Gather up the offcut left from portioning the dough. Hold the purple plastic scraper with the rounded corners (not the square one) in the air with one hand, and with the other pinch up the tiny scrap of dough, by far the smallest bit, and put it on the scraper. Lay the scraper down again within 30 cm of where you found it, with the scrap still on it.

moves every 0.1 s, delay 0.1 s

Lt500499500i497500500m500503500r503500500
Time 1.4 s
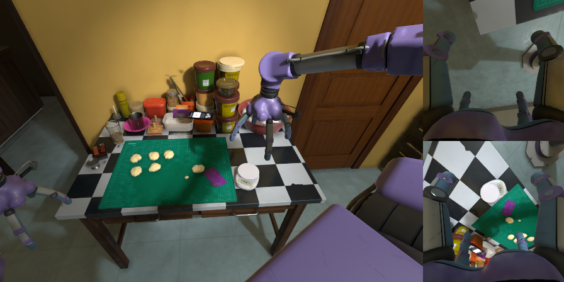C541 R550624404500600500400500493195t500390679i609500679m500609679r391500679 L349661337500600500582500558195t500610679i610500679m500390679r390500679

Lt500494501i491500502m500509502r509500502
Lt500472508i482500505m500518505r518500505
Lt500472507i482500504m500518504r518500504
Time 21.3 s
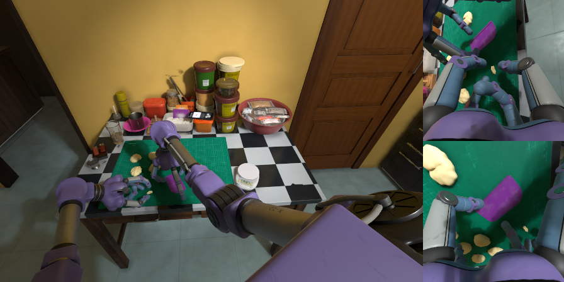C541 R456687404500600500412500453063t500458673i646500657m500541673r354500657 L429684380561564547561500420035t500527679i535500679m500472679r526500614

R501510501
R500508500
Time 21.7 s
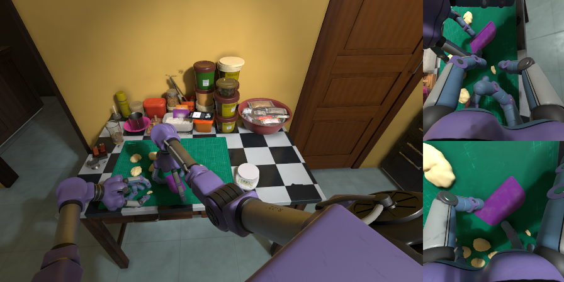C541 R456691405501600500412501453063t500458673i646500657m500541673r354500657 L429684380561564547561500420035t500527679i535500679m500472679r526500614

R500509499
R501511499500500500500t500500501m499501501 L500500500
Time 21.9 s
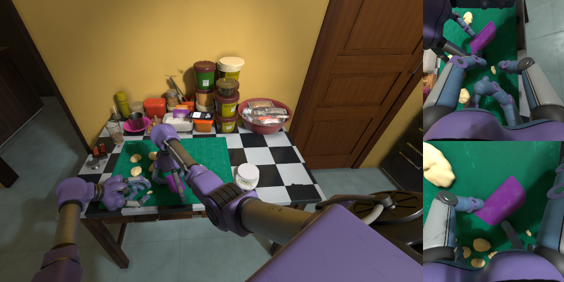C540 R456691405501600500412501453063t500459672i646500657m501541672r354500657 L429684380561564547561500420035t500527679i535500679m500472679r526500614

R501511499
Rm498501502
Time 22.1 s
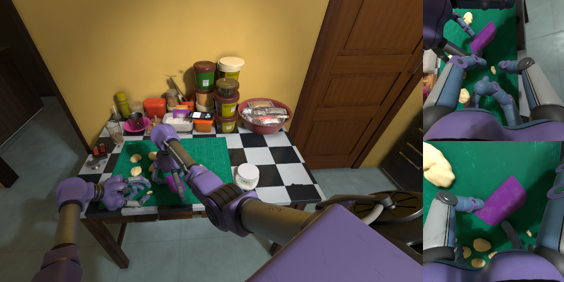C540 R456691405501600501412501453063t500459672i646500657m501541672r354500657 L429684380561564547561500421035t500527679i535500679m500472679r526500614

hold
Rm497501502
Rt500503498m498494493
Rt500511492m498488491
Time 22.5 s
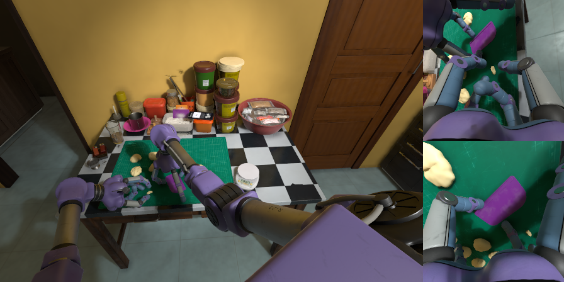C540 R456691405501600501412501453063t500459672i646500657m501541672r354500657 L429684380561564547561500420035t500527679i535500679m500472679r526500614

Rt500512491m499488492
Rt500507498i499500501m500499501r501500501
